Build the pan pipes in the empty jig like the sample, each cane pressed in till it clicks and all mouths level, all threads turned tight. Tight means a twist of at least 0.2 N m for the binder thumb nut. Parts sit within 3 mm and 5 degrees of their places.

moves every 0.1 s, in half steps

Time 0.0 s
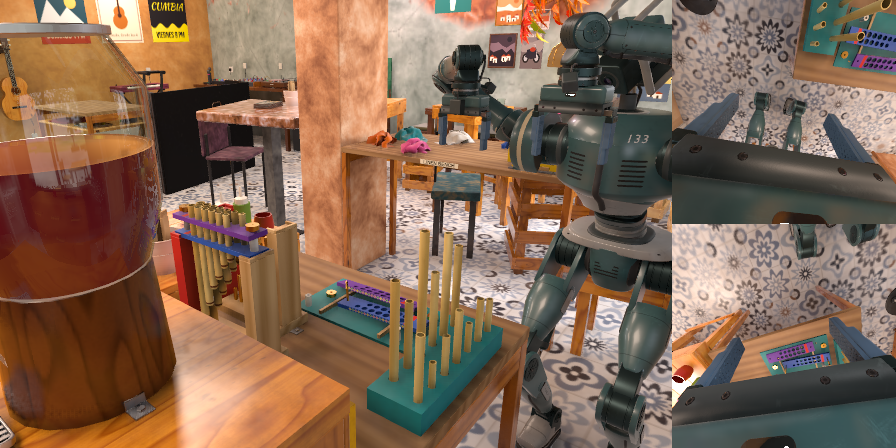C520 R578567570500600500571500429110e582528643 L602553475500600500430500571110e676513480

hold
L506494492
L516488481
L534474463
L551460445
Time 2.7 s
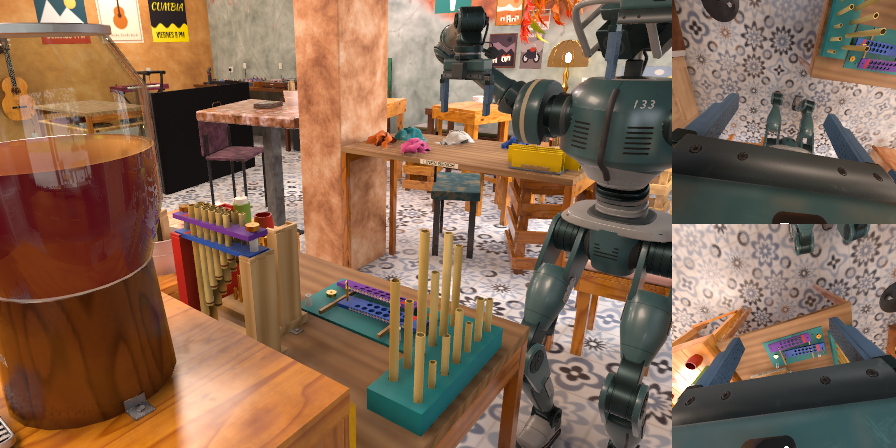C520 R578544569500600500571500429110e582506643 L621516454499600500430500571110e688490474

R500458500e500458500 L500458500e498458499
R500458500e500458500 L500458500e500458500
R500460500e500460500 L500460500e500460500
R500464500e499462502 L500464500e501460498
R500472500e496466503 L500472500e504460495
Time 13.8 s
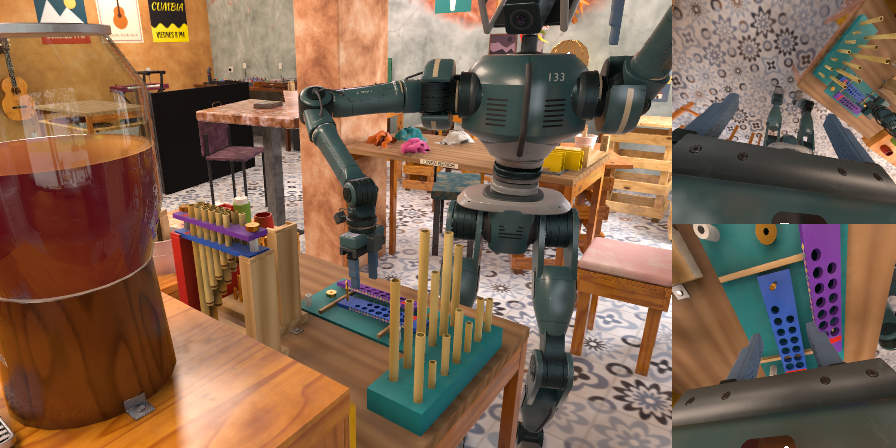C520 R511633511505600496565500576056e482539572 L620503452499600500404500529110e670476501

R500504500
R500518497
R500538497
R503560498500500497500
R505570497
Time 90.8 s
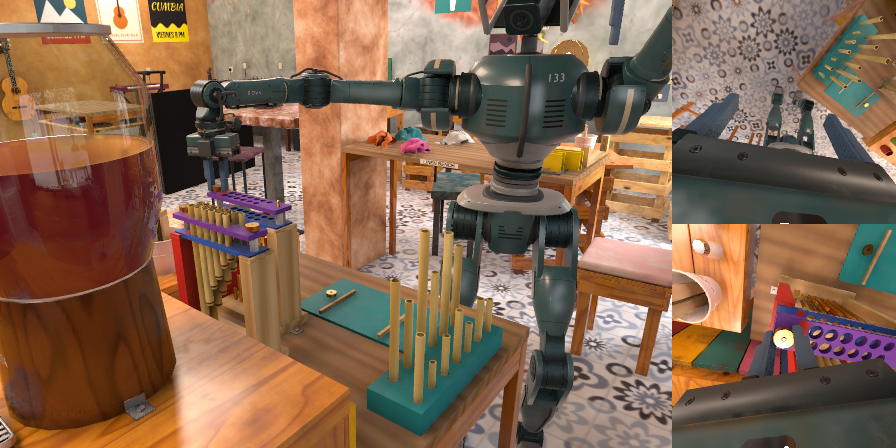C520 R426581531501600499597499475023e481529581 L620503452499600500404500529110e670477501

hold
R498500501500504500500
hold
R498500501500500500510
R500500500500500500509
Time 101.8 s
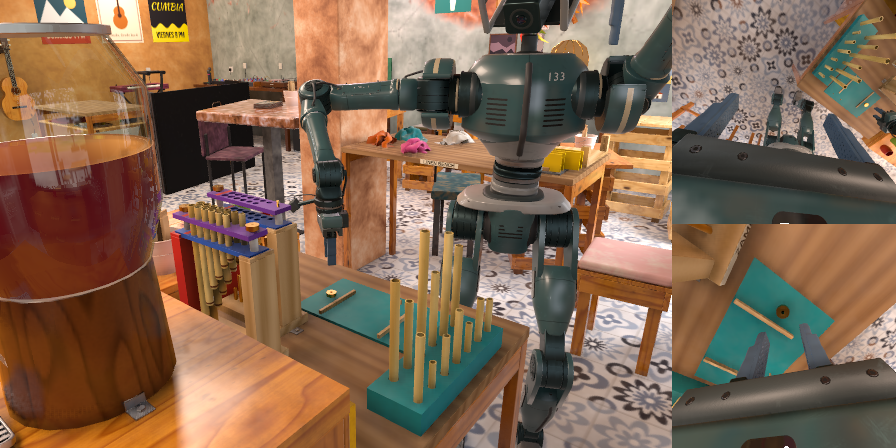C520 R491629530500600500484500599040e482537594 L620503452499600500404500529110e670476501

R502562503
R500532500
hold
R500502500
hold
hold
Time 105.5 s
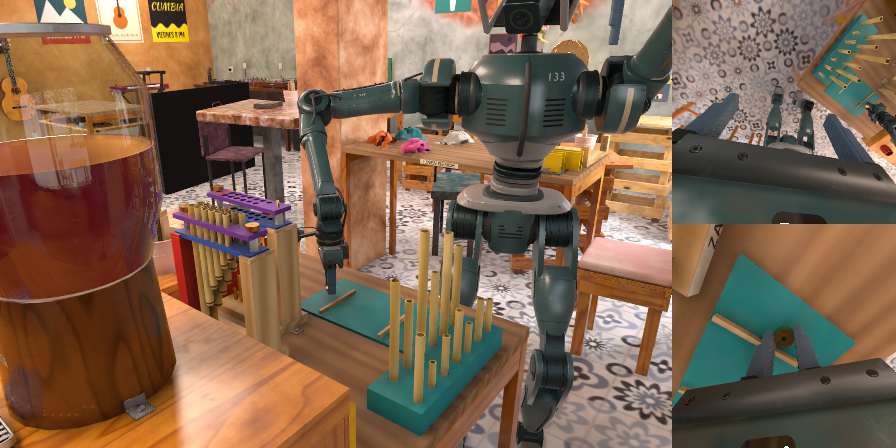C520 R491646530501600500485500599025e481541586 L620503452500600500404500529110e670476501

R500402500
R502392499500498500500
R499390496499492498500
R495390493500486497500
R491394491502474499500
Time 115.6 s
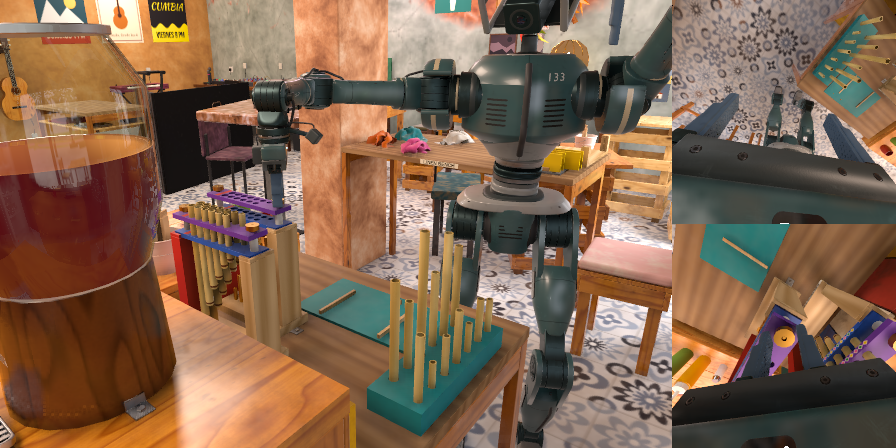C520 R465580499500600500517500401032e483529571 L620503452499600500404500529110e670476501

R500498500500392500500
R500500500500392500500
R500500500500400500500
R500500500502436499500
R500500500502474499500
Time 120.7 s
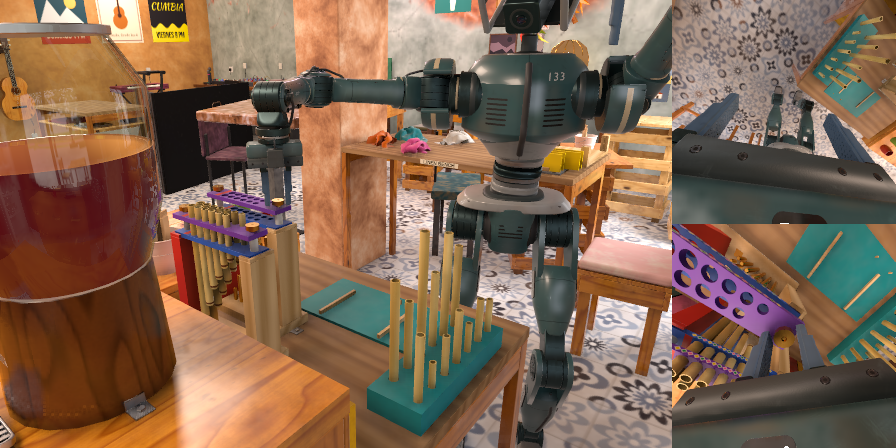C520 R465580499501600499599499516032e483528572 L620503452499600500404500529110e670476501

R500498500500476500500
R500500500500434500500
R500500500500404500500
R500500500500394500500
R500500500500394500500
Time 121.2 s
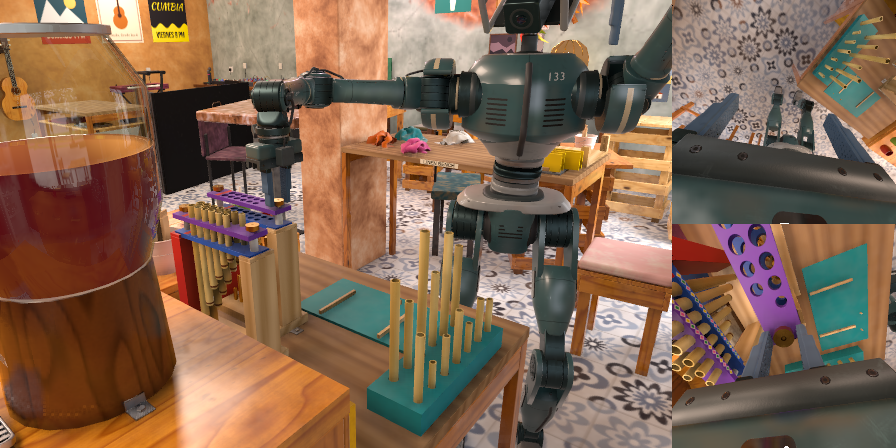C520 R465580499501600499565500576032e482528572 L620503452499600500404500529110e670476501

R500500500500394500500e501492502
R500500500500392500500
R500500500500392500500
R500500500500392500500
R500500500500392500500
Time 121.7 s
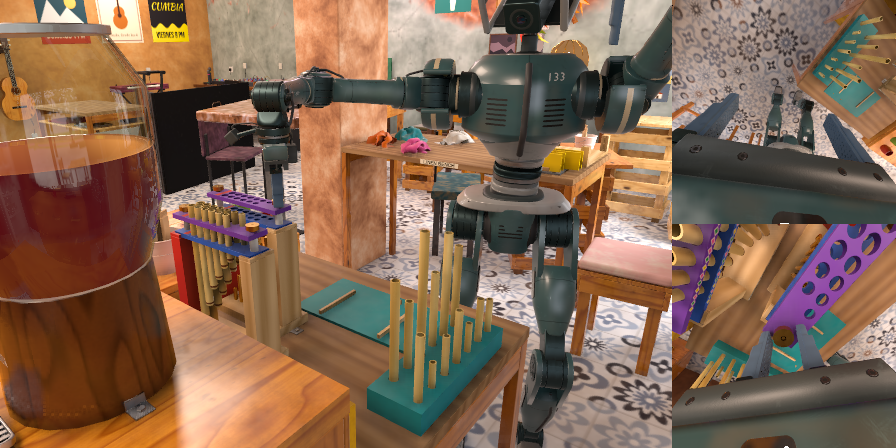C520 R465580499501600499473501596032e483528572 L620503452499600500404500529110e670476501

R500500500500392500500
R500500500500394500500
R500500500500392500500
R500500500500392500500
R500500500500392500500e500498500
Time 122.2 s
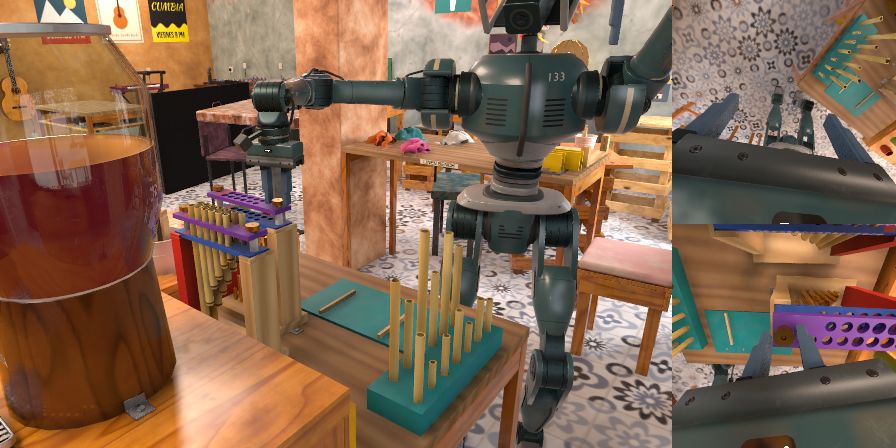C520 R465580499501600500405501531032e482529572 L620503452499600500404500529110e670476501

R500500500500392500500
R500500500500394500500
R500500500502394499500
R500500500502392499500
R500500500500392500500e500496500
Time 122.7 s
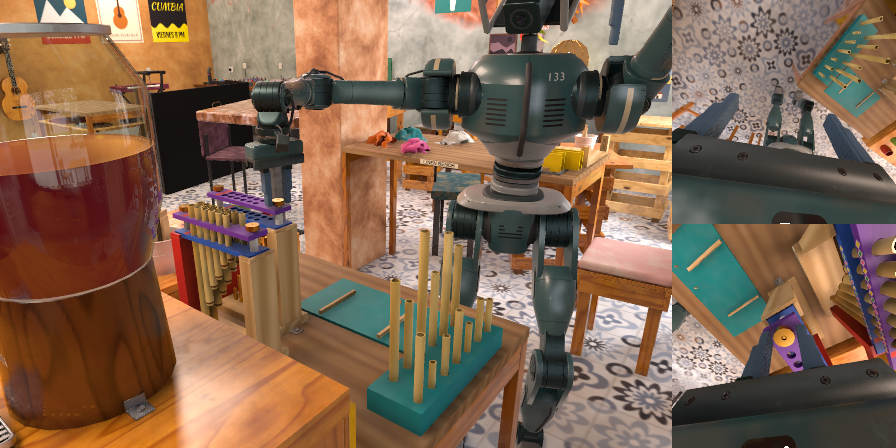C520 R465580499501600500421501439032e483529571 L620503452499600500404500529110e670476501

R500500500500392500500
R500500500500394500500
R500500500500392500500
R500500500502392499500
R500500500502392499500
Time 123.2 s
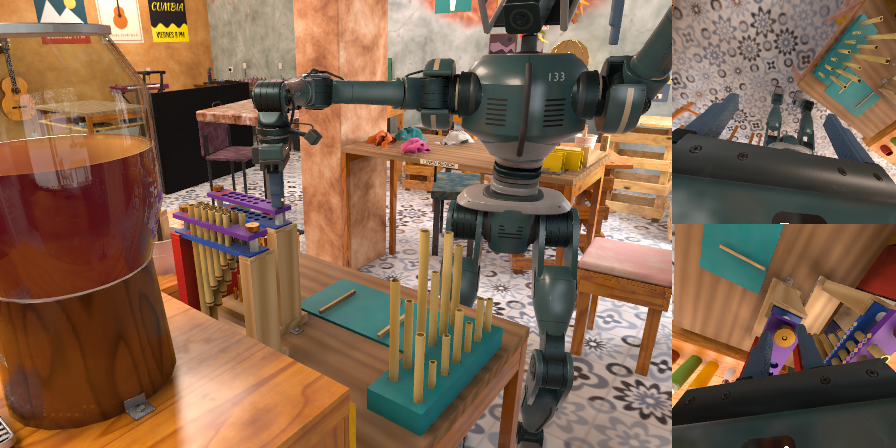C520 R465580499501600500508500400032e482529572 L620503452499600500404500529110e670476501

R500500500500394500500
R500500500500394500500e501494504
R500500500500392500500
R499500498500414500500
R500502500502456499500
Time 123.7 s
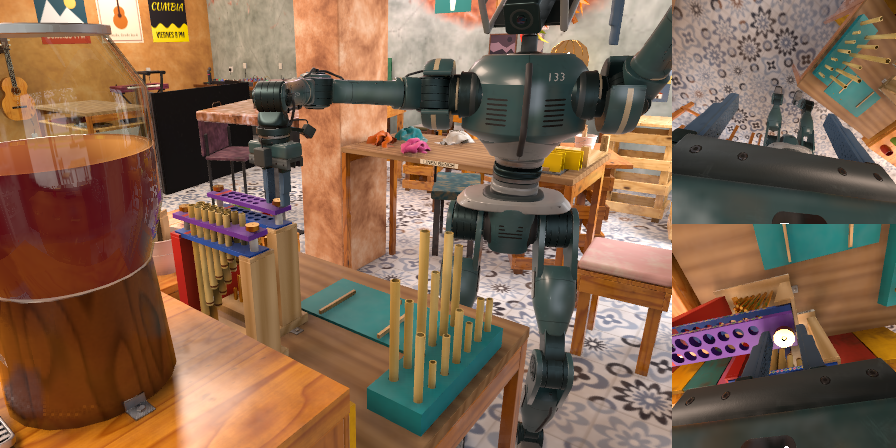C520 R465580499500600499580499440032e482529572 L620503452499600500404500529110e670476501

R500500500
hold
hold
R500500500500500500495
hold
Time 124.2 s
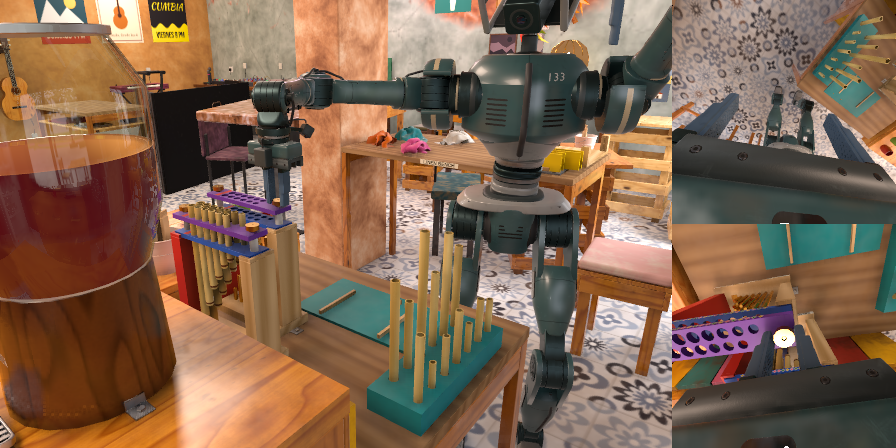C520 R465580499501600500581499442027e483529571 L620503452499600500404500529110e670476501

R500500500500500500495
hold
hold
hold
R500500500500524500495
R500500500498566501500
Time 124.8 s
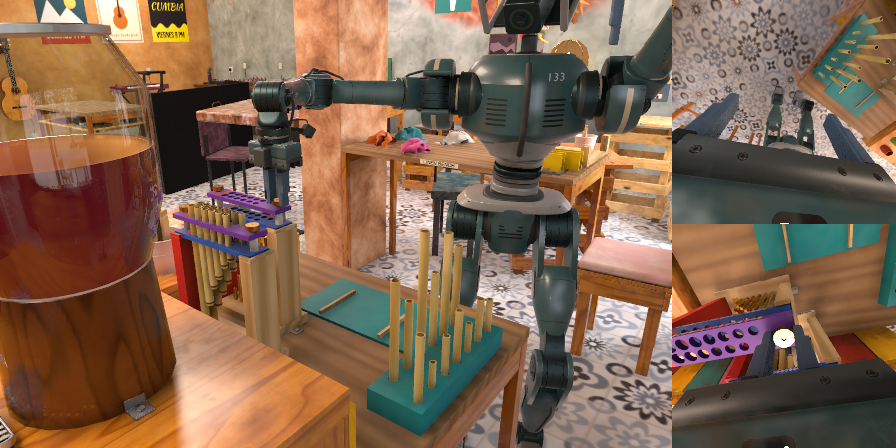C520 R465580498501600500573499432025e483529571 L620503452499600500404500529110e670476501

R500500500498596501500
R500500500500606500500
R500500500500608500500
R500500500500608500500e501492502
R500500500498608501500
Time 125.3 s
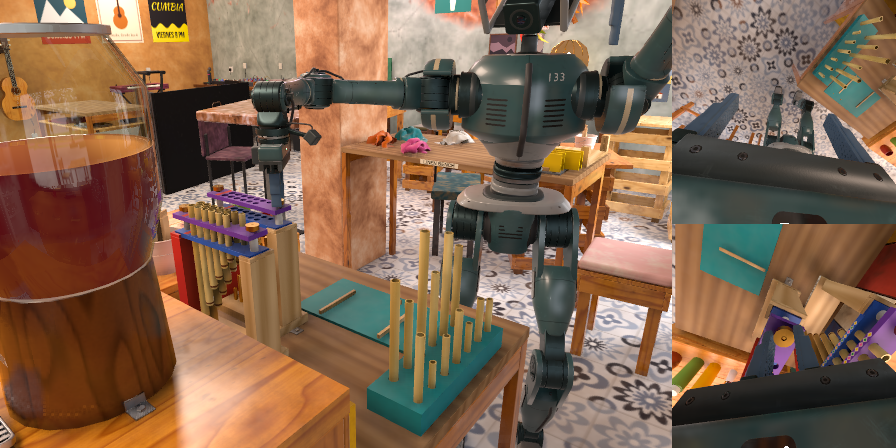C520 R465580498501600500486500401025e483529571 L620503452499600500404500529110e670476501

R500500500500608500500
R498500501500608500500
R500500500500608500500
R500500500501608502500
R500500500501608502500
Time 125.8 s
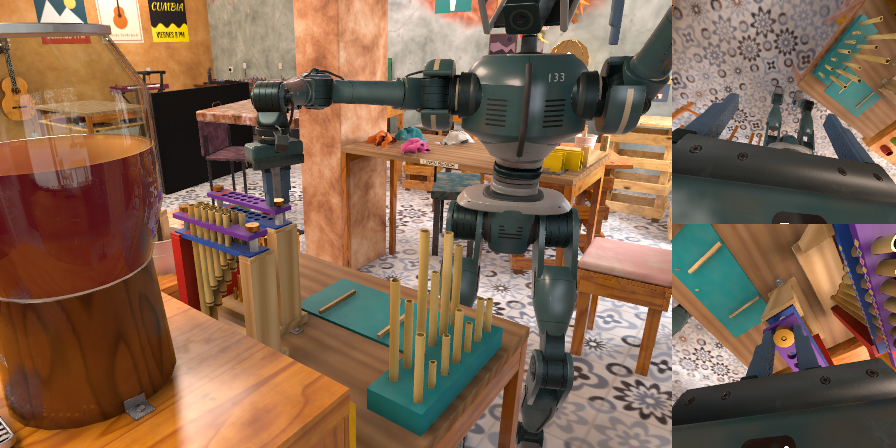C520 R465580498501600500410501457025e483529571 L620503452499600500404500529110e670477501

R500500500500606500500
R500500500498606501500e500494503
R500500500500608503500
R500500500501610502500
R500502500500608500500
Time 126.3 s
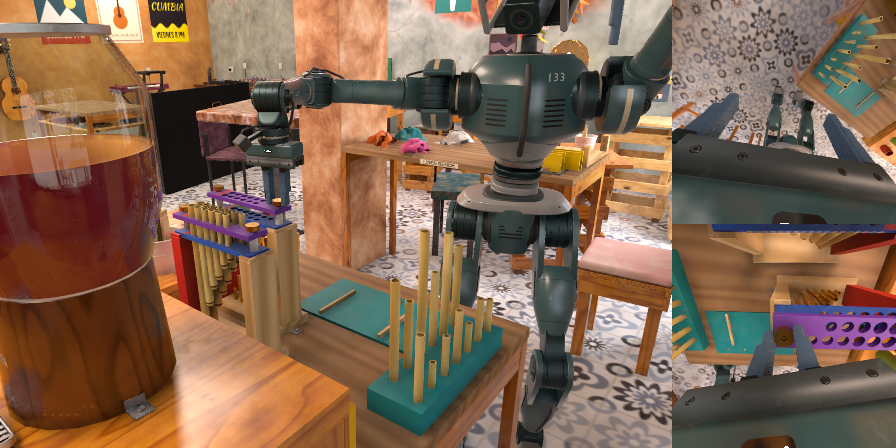C520 R465580498502600500414502551025e483528571 L620503452500600500404500529110e670476501

R500502500500608500500
R500500500500608500500
R500502500500608500500
R500502500501606502500e501494502
R500502500501606502500
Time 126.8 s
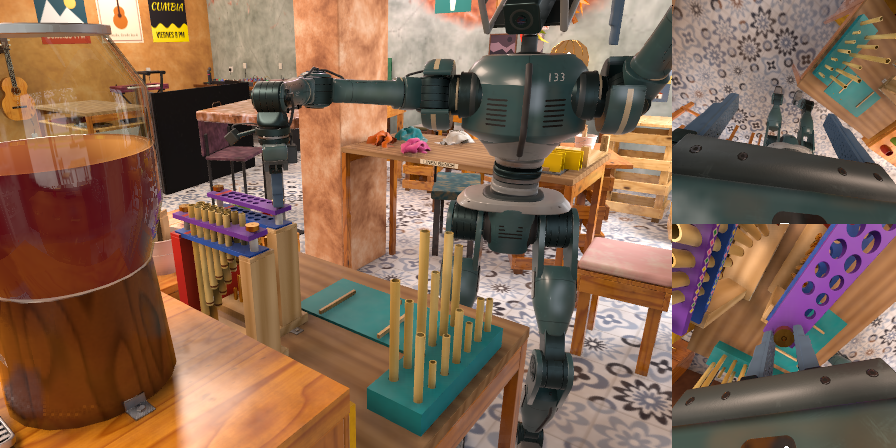C520 R465580498501600499485501599025e483528572 L620503452499600500404500529110e670476501

R500502500500608500500
R500502500500608500500
R500502500500608500500
R500502500500608500500
R500502500500608500500e500496500
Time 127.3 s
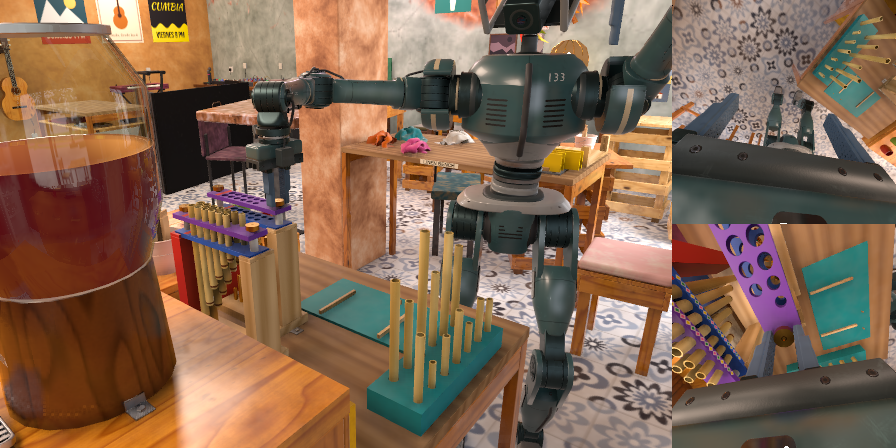C520 R465580498501600499580500560025e483528572 L620503452499600500404500529110e670477501

R500502500500608500500
R500502500500584500500
R500502500500544500500
hold
hold
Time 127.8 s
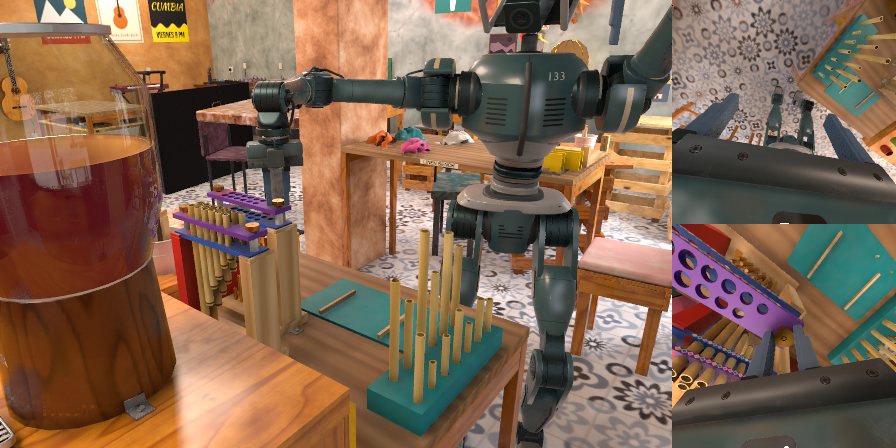C520 R465580498501600499599499515025e483528572 L620503452499600500404500529110e670476501

R500502500500498500510
R500502500500498500507
hold
hold
R500498500500494500500
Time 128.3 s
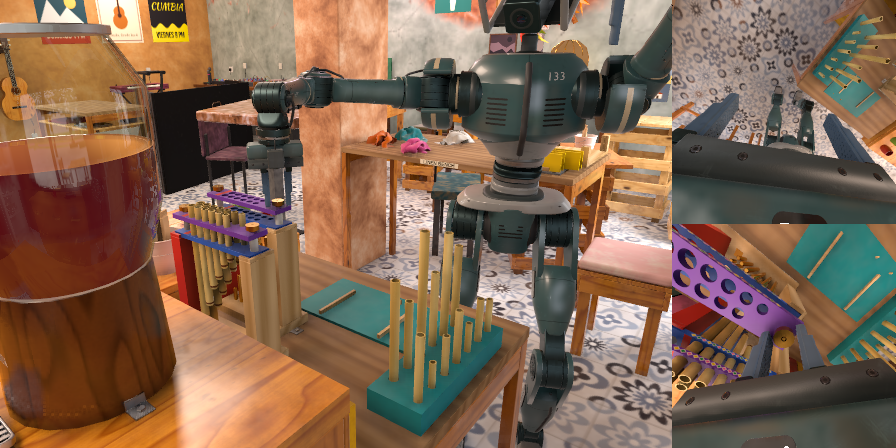C520 R465580498501600499599499517032e483528572 L620503452499600500404500529110e670476501

R500498500500456500500
R500500500500416500500
R498500501500398500500
R500500500500394500500e501494502
R500500500500394500500
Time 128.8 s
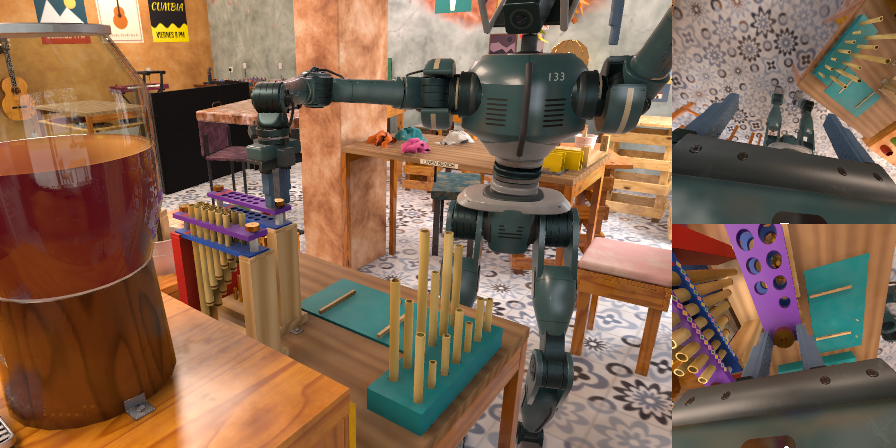C520 R465580499501600499558500582032e482528572 L620503452500600500404500529110e670476501

R500500500500392500500
R500500500500392500500
R500500500500392500500
R500500500500392500500
R500500500500392500500
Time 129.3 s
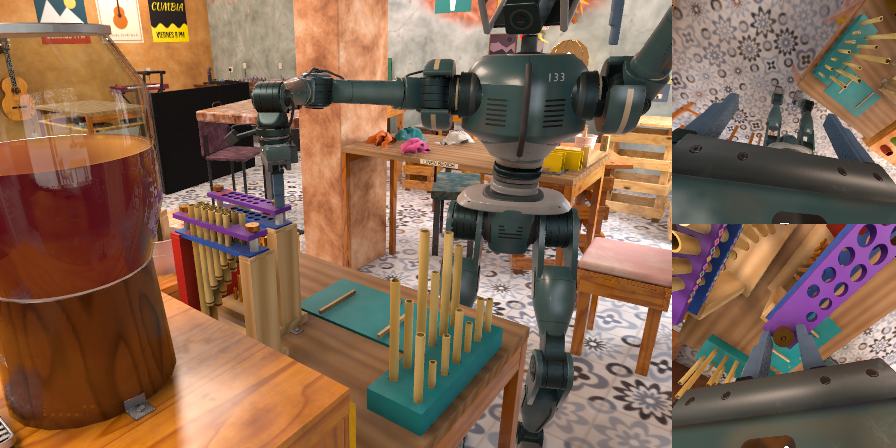C520 R465580499501600499465501594032e483529572 L620503452499600500404500529110e670476501

R500500500500392500500
R500500500500392500500e500498500
R500500500500392500500
R500500500500392500500
R500500500500392500500
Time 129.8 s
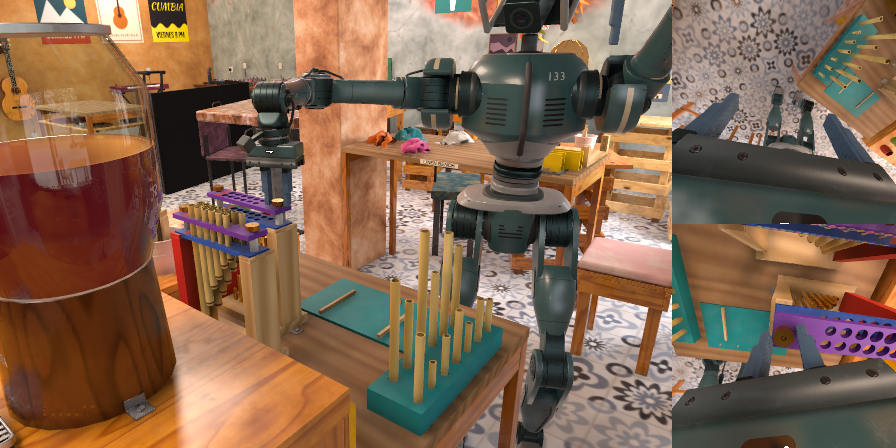C520 R465580499501600499402501522032e482529572 L620503452499600500404500529110e670476501

R500500500500392500500
R500500500502394499500e502496499
R500500500502392499500
R499500498500392500500
R500500500500392500500
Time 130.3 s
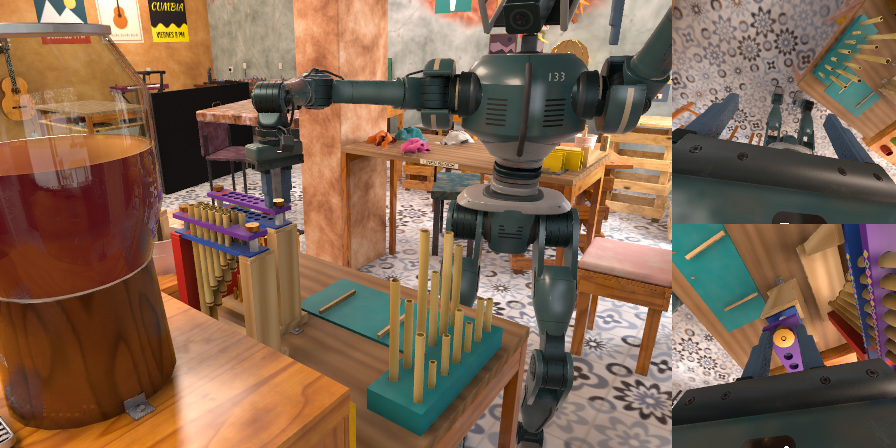C520 R465580499501600500428500431032e483529571 L620503452499600500404500529110e670476501

R500500500500394500500
R500500500500392500500
R500500500500392500500
R500500500502392499500e502492499
R500500500502392499500
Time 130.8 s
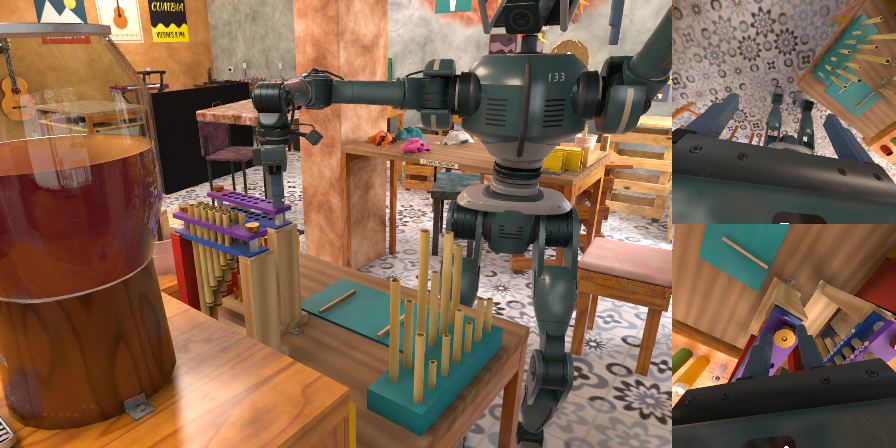C520 R465580499501600500508500400032e483529572 L620503452499600500404500529110e670476501

R500500500500394500500
R500500500500394500500
R500500500500400500500
R500500500500436500500
hold
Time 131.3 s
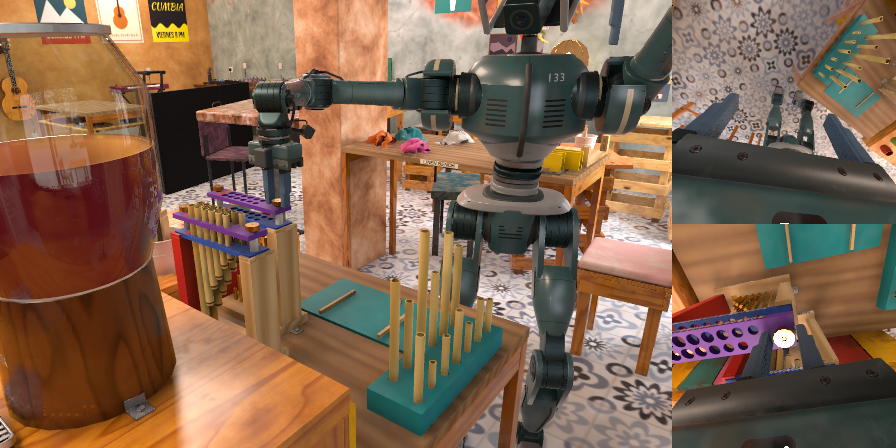C520 R465580499500600499581499441032e482529572 L620503452499600500404500529110e670477501

R500500500500496500500
hold
hold
R500500500500500500495
hold
R500500500500500500495
